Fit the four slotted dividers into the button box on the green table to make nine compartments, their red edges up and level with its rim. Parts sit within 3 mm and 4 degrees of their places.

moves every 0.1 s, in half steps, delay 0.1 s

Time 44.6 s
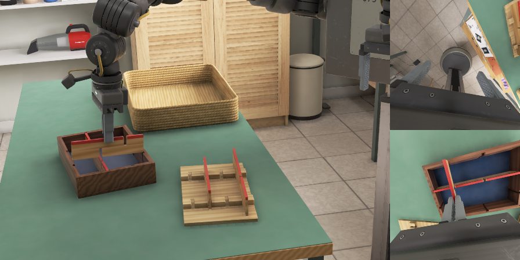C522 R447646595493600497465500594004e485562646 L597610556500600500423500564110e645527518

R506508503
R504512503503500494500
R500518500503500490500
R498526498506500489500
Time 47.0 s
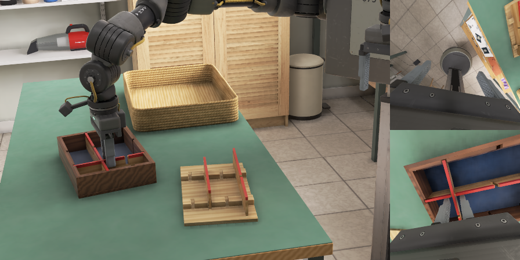C522 R447659594500600500465500594024e486572639 L597610556500600500423500564110e645527518

R502484500
R500462500
R515438494500494500500
R541422484500482498500
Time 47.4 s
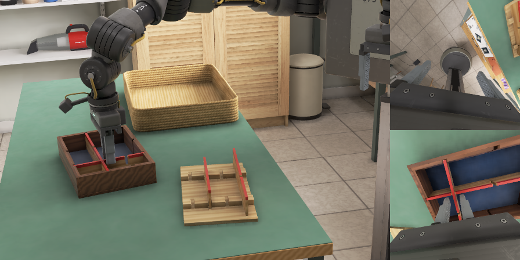C522 R447656594500600500465500594024e486570639 L597610556500600500423500564110e645527518

R571426468500466498500
R595452457500454500500e509452505
R610478451500448500500e510464497
R615492448500446500500e514472484
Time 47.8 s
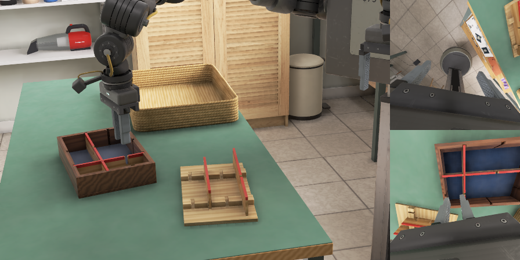C522 R459643589500600500447500585024e488559641 L597610556500600500423500564110e645527518

R615498448500444500500
R616502450500444498500
R616500450500444498500
R614500450500446498500
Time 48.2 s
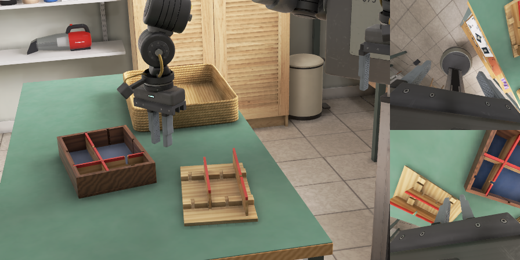C522 R482642578499600500418499558024e491555636 L597610556500600500423500564110e645527518

R617500448500446498500
R614502450500446500500
R604502454500450500500
R591504460500456498500
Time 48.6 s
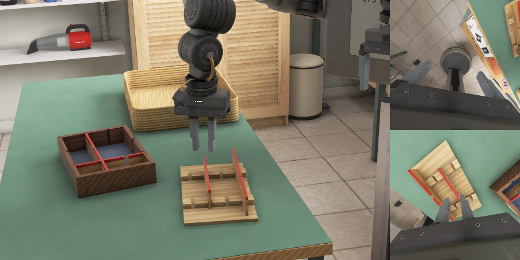C522 R505642568499600500403499524024e497553625 L597610556500600500423500564110e645527518

R571508468500466498500e532496458
R550516477500476500500e525500467
R528516488500486500500
R513512496
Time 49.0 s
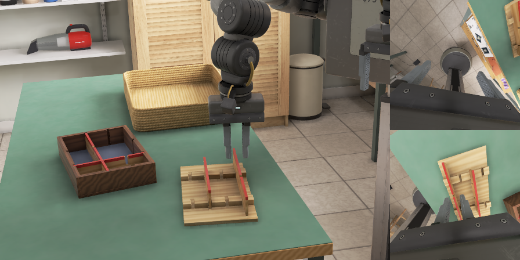C522 R520644561499600500400499498024e504553616 L597610556500600500423500564110e645527518

R504506499
hold
R500500500
hold
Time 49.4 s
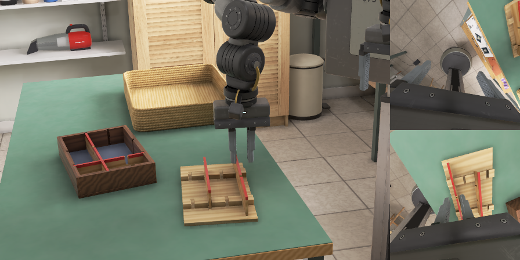C522 R522646560500600500400500496024e505554614 L597610556500600500423500564110e645527518

hold
R500518500
R500536502498500500500
R500548502
R498548500
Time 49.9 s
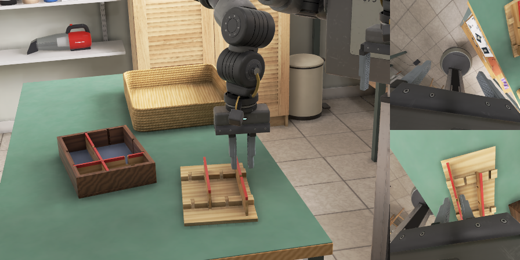C522 R522650560500600500400500496024e504556614 L597610556500600500423500564110e645527518

R500546500
R500542500
R500532500
R500518500
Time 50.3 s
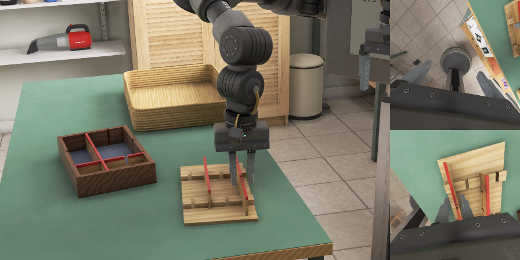C522 R522659560500600500400500496024e503562613 L597610556500600500423500564110e645527518

R502508500
hold
hold
R500498500500498500476
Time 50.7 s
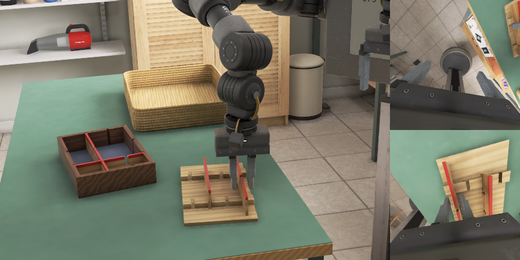C522 R522661560500600499400500496024e503564612 L597610556500600500423500564110e645527518

hold
hold
hold
hold
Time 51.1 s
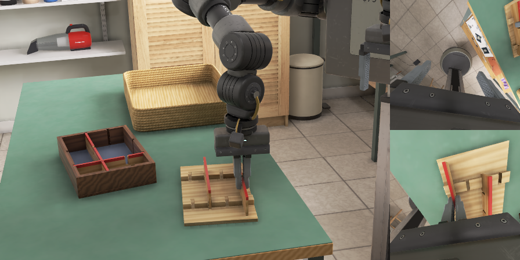C522 R522661560500600500400500495005e503564612 L597610556500600500423500564110e645527518

hold
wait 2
R500480500
R500458502500502500500
R495426503500506500500
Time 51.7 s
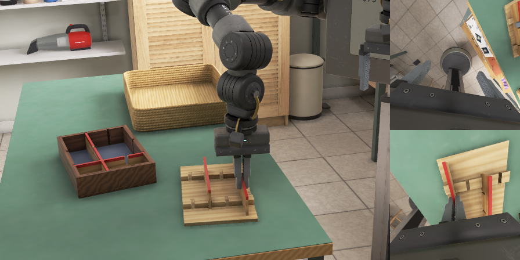C522 R522660560500600500400500495004e503564612 L597610556500600500423500564110e645527518

R486410512500514500500
R461414531500542500500e481446550
R436438553500570500500e464464570
R418464567500588500500e458472581
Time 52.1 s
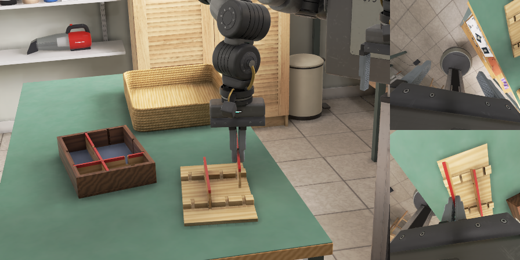C522 R519644563500600499400500508004e501554619 L597610556500600500423500564110e645527518

R413482570500590500500e460482579
R413494570500592500500e461496577
R416496567500590502500e463506575
R415498569500592502500e467508574
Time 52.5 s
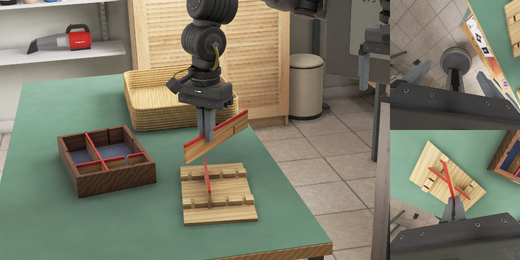C522 R502639577499600499424500565004e493550635 L597610556500600500423500564110e645527518

R415498569500592502500e476498569
R415498569500590502500e481496564
R415498569500590502500e481506562
R415498569502590502500e482516558
